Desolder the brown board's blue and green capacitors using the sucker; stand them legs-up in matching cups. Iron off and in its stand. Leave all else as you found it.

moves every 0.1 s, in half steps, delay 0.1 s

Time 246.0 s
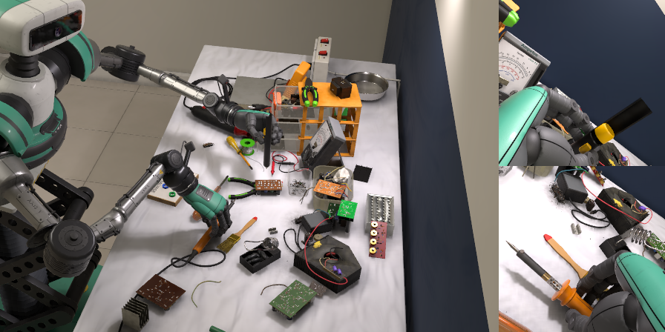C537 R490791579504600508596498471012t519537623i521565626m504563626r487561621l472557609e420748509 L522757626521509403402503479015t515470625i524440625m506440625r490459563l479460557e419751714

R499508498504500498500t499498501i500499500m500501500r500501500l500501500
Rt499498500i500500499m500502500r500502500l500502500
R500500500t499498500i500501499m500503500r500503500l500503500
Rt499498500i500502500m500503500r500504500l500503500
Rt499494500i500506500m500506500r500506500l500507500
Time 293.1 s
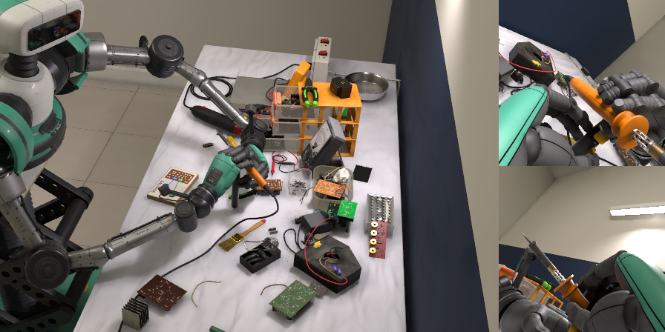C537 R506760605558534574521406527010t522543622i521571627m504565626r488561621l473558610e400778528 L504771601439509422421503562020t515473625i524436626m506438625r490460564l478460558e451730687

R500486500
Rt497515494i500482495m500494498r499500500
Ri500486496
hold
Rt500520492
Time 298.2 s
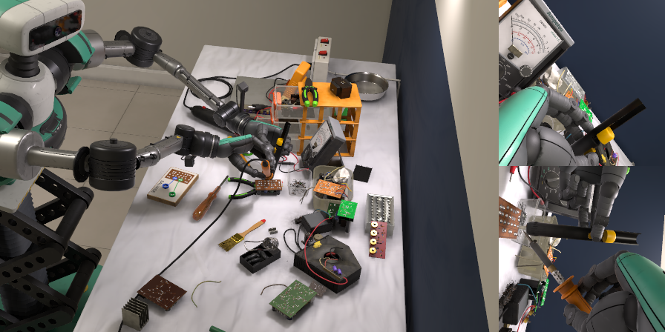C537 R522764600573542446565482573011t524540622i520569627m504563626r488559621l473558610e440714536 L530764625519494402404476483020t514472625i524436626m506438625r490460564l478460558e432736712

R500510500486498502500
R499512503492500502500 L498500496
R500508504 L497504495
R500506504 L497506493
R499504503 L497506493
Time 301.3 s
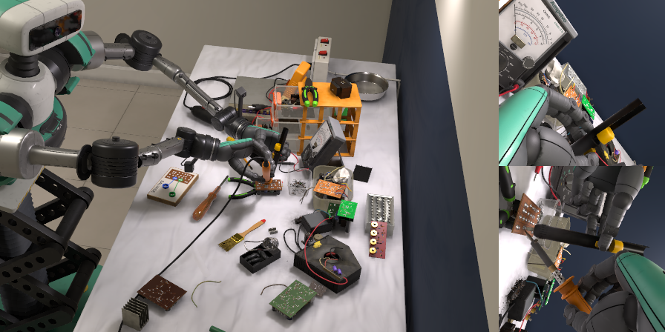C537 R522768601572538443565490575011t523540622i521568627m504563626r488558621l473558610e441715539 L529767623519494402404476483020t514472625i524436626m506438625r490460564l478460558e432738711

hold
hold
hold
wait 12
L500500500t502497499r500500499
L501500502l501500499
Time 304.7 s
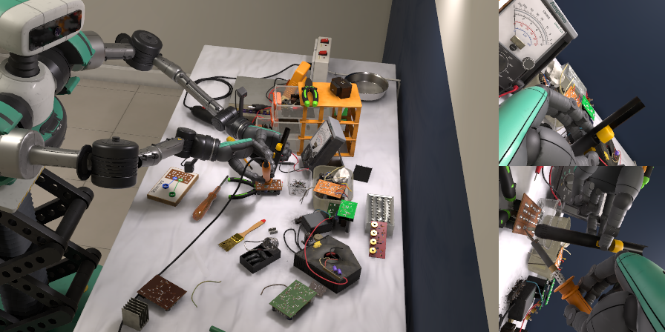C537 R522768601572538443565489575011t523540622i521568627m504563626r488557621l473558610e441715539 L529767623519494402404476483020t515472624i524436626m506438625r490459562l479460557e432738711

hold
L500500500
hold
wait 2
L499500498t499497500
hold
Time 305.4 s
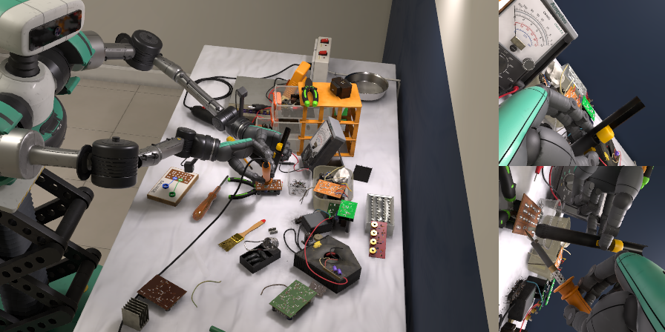C537 R522768601572538443565489575011t523539622i521568627m504563626r488557621l473558610e441715539 L530767623519494402404476483020t515472624i524436626m506438625r490459562l479460557e432738711

hold
L500500500
hold
Rt496519492m500497499
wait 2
L500498500
L500496500
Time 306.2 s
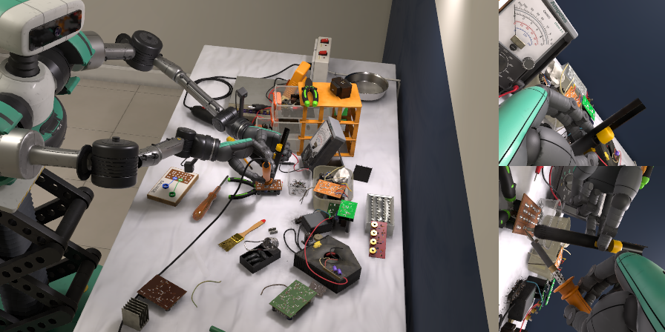C537 R522768601572538443565489575011t523539622i521568627m504563626r488557621l473558610e441715539 L530767623519494402404476483020t514472625i524436626m506438626r490459562l479460557e432738711

L498496501
L496496500
L496500500
hold
L498502501
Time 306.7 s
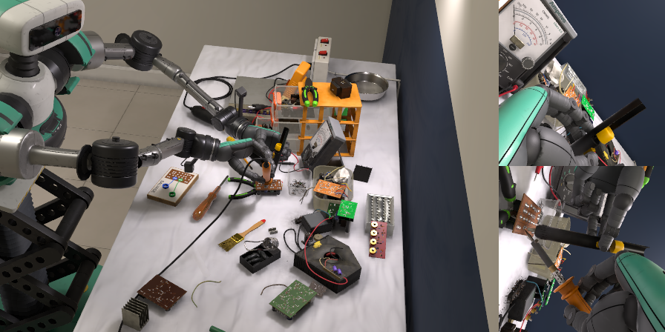C537 R522768601572538443565489575011t523539622i521568627m504563626r488557621l473558610e441715539 L529767623519494402404476483020t514472625i524436626m506438626r490459562l479460557e432738711

L498502501
hold
hold
L499502498t501495499i499503499m500503499r500500499l500500499
Lr500500498l500499498
Lt501494499i499504499m500504499
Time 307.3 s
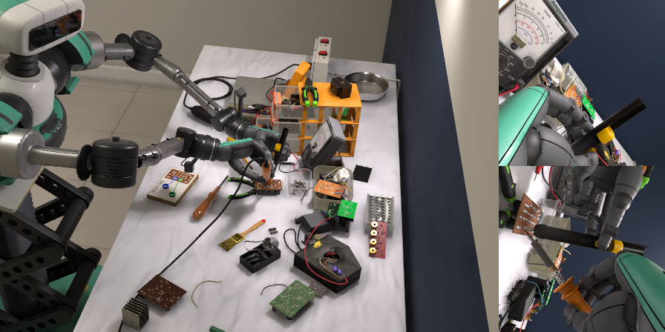C537 R522768601572538443565489575011t523539622i521568627m504563626r488557621l473558610e441715539 L529767623519494402404476483019t515471624i524437625m507438625r490459562l479460556e432739711

Lr499499498l500499498
hold
hold
hold
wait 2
R491476478e495476476
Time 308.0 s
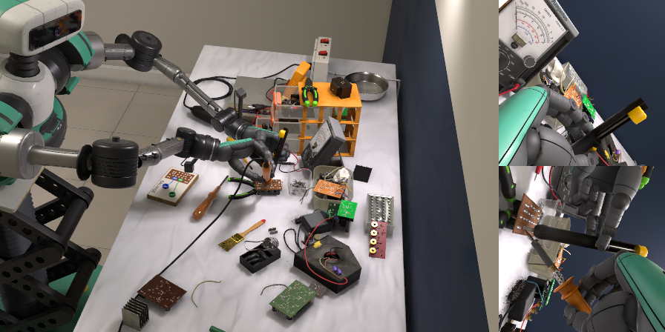C537 R522768601572538443565489575011t523539622i521568627m504563626r488557621l473558610e441715539 L529768623519494402404476483017t515471625i523438625m507439626r490458560l478459554e432739711

R484454457503498501500e487462446
R477446451512492501500e478458426
R473450462523486502500
R475460476530482503500
R478472486532482502500
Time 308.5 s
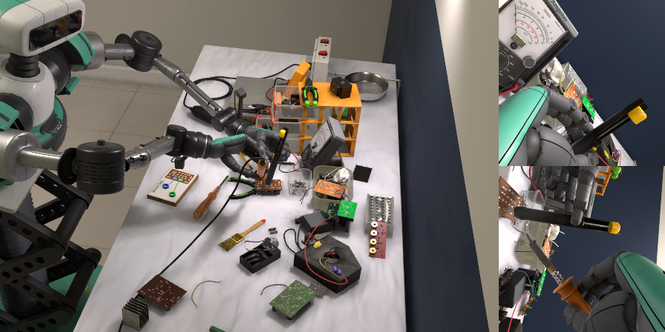C537 R517758592576545453560482578011t522539622i521568627m504563626r488558621l473558610e437707525 L529767623519494402404476483017t515471625i523438625m507439626r490458560l478459554e432739711

R481480493532482502500
R482482495535482503500 L501496502
R481482493535480503500 L504476503500502500500
R481482493532480502500e464516448 L505456502499506498500
R481484493532480502500e465520455 L492462488501518493500t500495499i500501500r500500499
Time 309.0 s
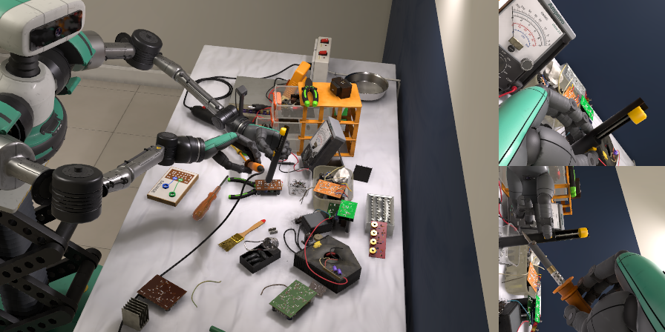C537 R512754592580558482547459578011t522539623i521568627m504563627r488558621l473558610e428710508 L530764623518494402404476484017t515471625i523438625m507439626r490458560l478459554e432738711

R482484495533480504500e463528456 L476482474502532490500
R482486495533480504500e466536461 L467498465502538490500
R482486495534482501500e465540464 L465502464503538492500
R482486495534482501500e462552467 L463506465505538491500
R482484495534480501500e463556474 L463500465504538489500
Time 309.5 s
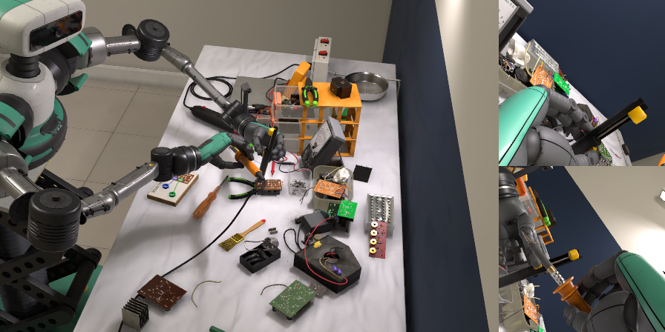C537 R507749592578560517534435568011t522539623i521568627m504563627r488558621l473558610e417721495 L521762615486495401402485514017t515471625i523438625m507439626r490459559l478459554e439727707

R482486495533480504500e464562480 L462502463501538488500
R482488495533480504500e463574487 L465504464501538488500
R485486496534480501500e461588497 L467502463502538490500
R485488496534480501500e458606509 L464502462502538490500
R485490496532480502500 L464508462502538490500
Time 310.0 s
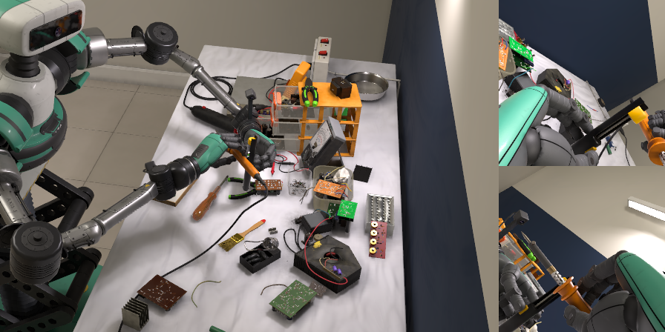C537 R502746592571553545526419553012t522539623i521568627m504563627r488558621l473558610e409735492 L512762607457499410410493543017t515471625i523438625m507439626r490459559l478459554e445726699

R485490496532482502500 L466516465502534490500
R488490499533482504500 L477532476501524493500
R495490507532482502500 L488544488500512496500
R512492525527486500500 L496538497
R529496542518492500500 L500524500
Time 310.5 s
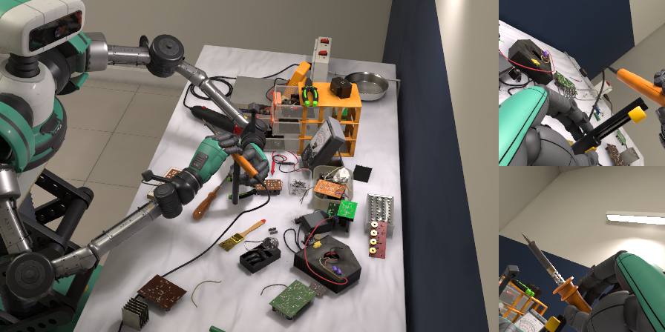C537 R499743594560539570522408532012t522539623i521568627m504563627r488558621l473558610e400763503 L505770601438503421421498562017t515471625i523438625m507439626r490459559l478459554e451730688

R538498551509496500500
R537500549 L500502500
R521500530
R507500510
hold
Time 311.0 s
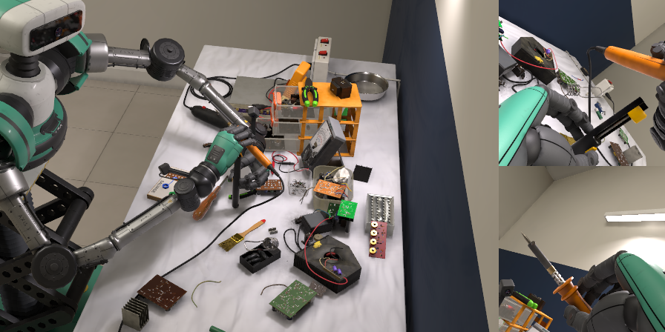C537 R507743604558535574521406527012t522539623i521568627m504563627r488558621l473558610e408768516 L505772601438503421421499562017t515471625i523438625m507439626r490459559l478459554e451732686

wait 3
R498498501
L500500500
Lt499495498
hold
hold
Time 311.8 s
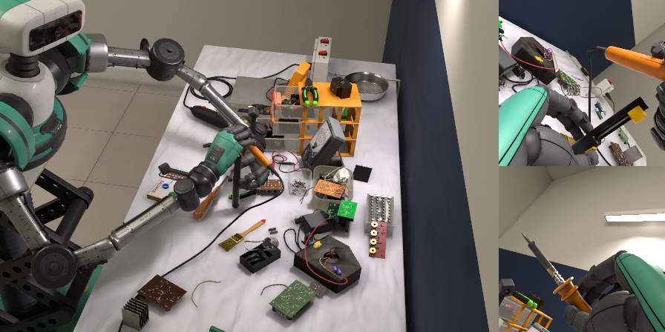C537 R507743604558535574521406527012t522539623i521568627m504563627r488558621l473558610e408768516 L505772601438503421421498562017t515470624i523438625m507439626r490459559l478459554e451732686

hold
R501516497
R500534496502500499500
R499542498
R500540500
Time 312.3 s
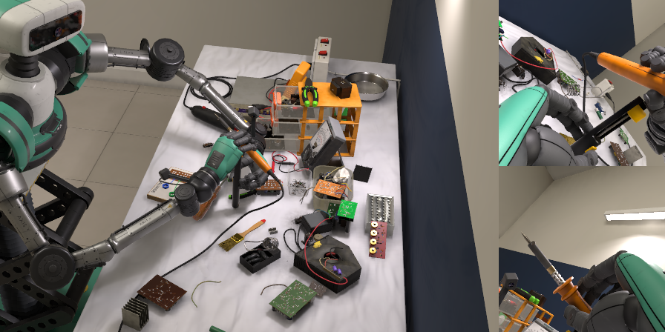C537 R507748604558534574521406527011t522539623i521568627m504563627r488558621l473558610e406771518 L505772601438503421421498562017t515470624i524437626m507438626r490459559l478459554e451732686

R500544500
R502548499
R502550499
R502550499
R503546501
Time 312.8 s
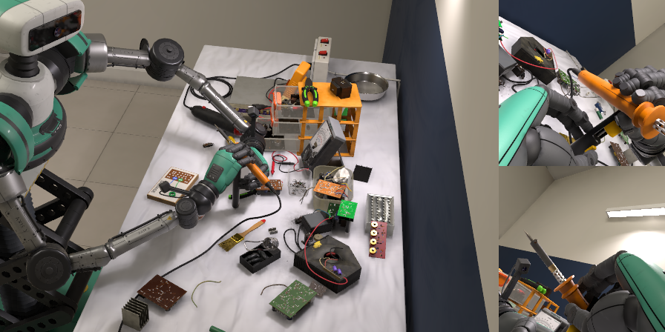C537 R506757604558533574521406526011t523542622i521570628m504565627r487559622l473558610e402775523 L505772601438503421421498562018t515470624i524437626m507438626r490459559l478459554e451732686

R504540500i500480495m499494498r501496499 L501500502
R504530500
Rt494509496i500475493m501490496r500497499
hold
hold
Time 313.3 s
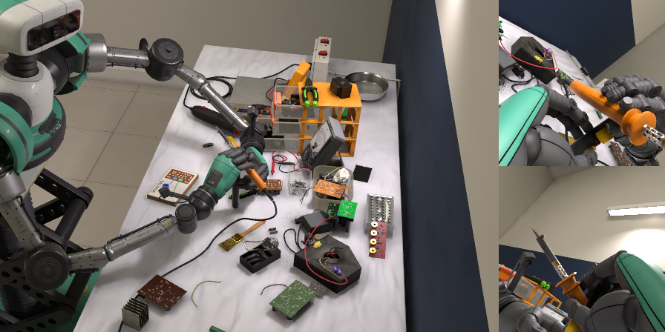C537 R506760604558533574521406526009t525546621i521574628m503566627r488559622l473558610e401777525 L505772601438503421421499562018t515470624i524437626m507438626r490459559l478459554e451732686

Li500503499m499505498
Lt500498500i500501500m500503499
Lt501500500i500499500m501500500
Lt500501500m500499500
Lt500501500i500498500m500498500
Lt500502500i500498500m500498500
Lt500503500i500497500m500497500
Lt500501500
Li500498500m500497500r500500502l500500502
Lm500498499r500502503l500500503
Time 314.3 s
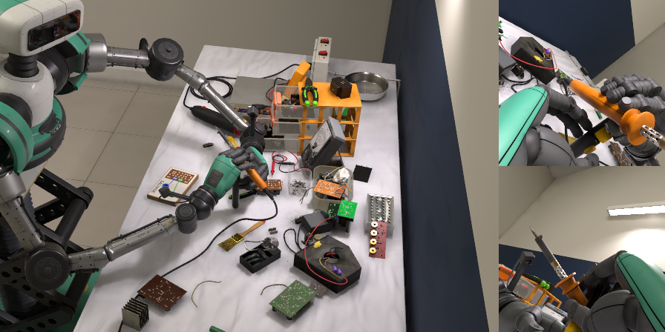C537 R506760604558534574521406526009t525545621i521573628m504566627r487559622l473558610e401777524 L504772601438503421421499562026t515474624i524432626m507433626r490459559l478459554e451732686

Lt500501500r500502504
hold
Lm499500500r500500502l500500501
Lr500500502l500500501
hold
Lr500500502l500501501
Lr500499501
Lr500499501
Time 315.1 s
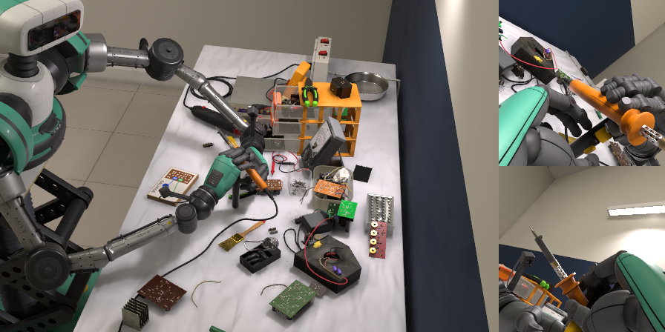C537 R506760604558534574521406527009t525545621i521573628m504566627r487559622l473558610e401777524 L504772601438503421421499562027t515474624i524432626m506432625r490460566l478460558e451732686

L506504499l501500501
hold
Ll501501501
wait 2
L504500498t500496500i500506499m500505500
hold
L504500498i500506500m500505500
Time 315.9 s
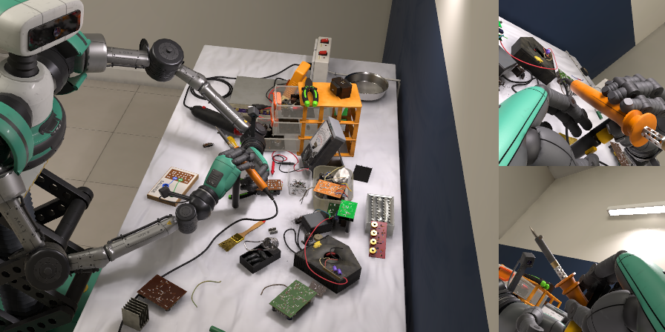C537 R506760604558534574521406526009t525545621i521573628m504566627r487559622l473558610e401777524 L505772601438503421421499562026t515474624i524433626m506433625r490460566l479461559e451733686

Lt500502500i500504500m500505500
Li500499500m500505500
Lm500505500
Lt501497500i500502500m500500499r500500499
L502502499l500500499
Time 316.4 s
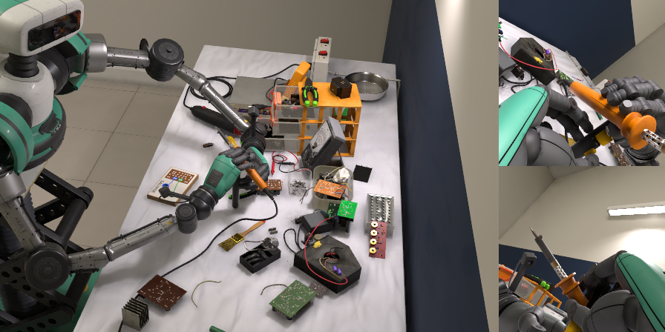C537 R506760604558534574521406526009t525545621i521573628m504566627r487559622l473558610e401777524 L505772600438503421421499562021t515474624i524436625m506439626r490460566l479461559e451732686

Lr500500498
Lm500501500l500500498
hold
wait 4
R504514500
R503504501
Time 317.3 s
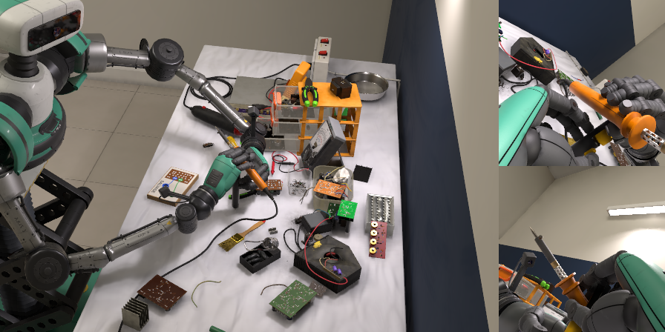C537 R506760603558534574521406527009t525544622i521572628m504565627r487559622l473558610e401777524 L505772600438503421421499562020t515473625i524438626m506438626r490460564l479461557e451732686

R500494500
R500488500500500500500i499478494m500492496
R500492500i499481495m500494497
hold
Rt497517493i499486496m500496499
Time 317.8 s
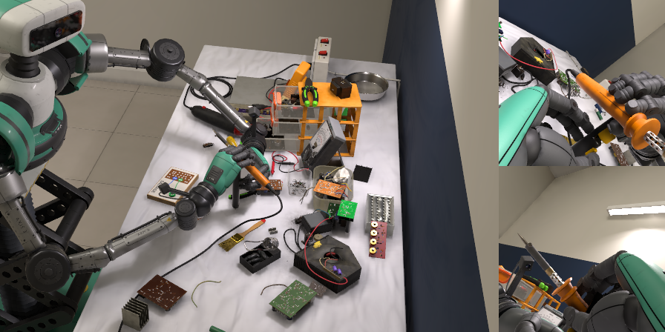C537 R506758603558534574522406527012t522538624i521566627m504562626r487558621l473558610e402775522 L505772600438503421421498562020t516473625i524438626m506438626r490460564l479461557e451732686

Lt499498499
Rt498519492
hold
R500494500
R499462503
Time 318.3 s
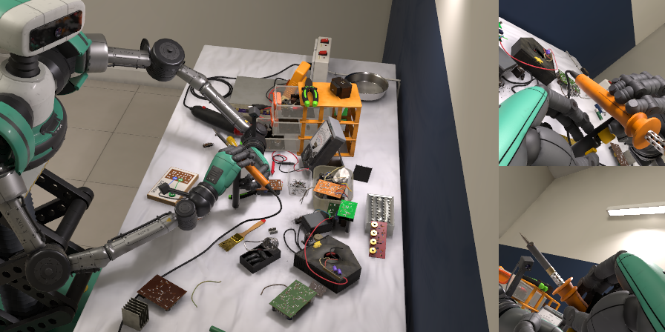C537 R506758603558534574521406527011t522538623i521567627m503562626r487557621l473558610e402776522 L505772600438503421421498562020t515473624i524438626m506438626r490460564l479461557e451732686

R496430500
R480428481
R465448455497500499500
R462472440490506498500t499519491m501497498
R470488443481510498500 L500496500
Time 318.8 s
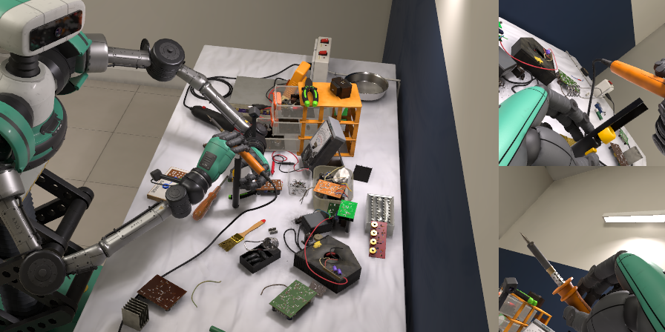C537 R501743596559536572521407529011t523538623i521567627m503562626r487557621l473558610e401767508 L505772600438503421421498562020t515473624i524438626m506439626r490460564l479461557e451732686

R485500465475514499500 L500478500
R502504486471516499500 L501456502500498500500
R512506501468518498500 L510448511499490503500e492464530
R515508504467518496500 L520456524499480507500
R517510503467518496500 L530474530496472511500
